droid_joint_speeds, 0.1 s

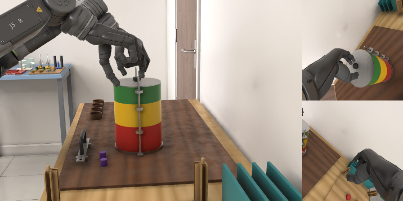R joints 132 69 -91 109 84 -70 33, 523 -305 300, 25 4 -97, 95 17 26, 28, tips 15 17 124, 15 77 126, 7 44 74, -10 40 66, -22 39 59. L joints 130 17 -96 91 81 -84 55, 545 21 258, 7 25 -97, -97 25 -1, 36, tips 15 -22 124, 24 -75 125, 6 -71 125, -10 -41 64, -21 -39 58. Torso joints 189. Base. Camera 494 -1175 456, 9 97 -24, 100 -9 -2

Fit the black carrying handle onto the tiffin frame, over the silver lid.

[-0.01, 0.00, -0.01, 0.00, -0.01, 0.01, 0.00, 0.70, 0.000, 0.000, 0.000, 0.000, 0.000, 0.000, 0.000, 0.000, 0.000, 0.000, 0.000, 0.000, 0.000, 0.000, 0.000, 0.18, 0.20, 0.17, 0.70, 0.21, -0.23, 0.71, 0.64, 0.000, 0.000, 0.000, 0.000, 0.000, 0.000, 0.000, 0.000, 0.000, 0.000, 0.000, 0.000, 0.000, 0.000, 0.000, 0.003, 0.000, 0.000, 0.00]
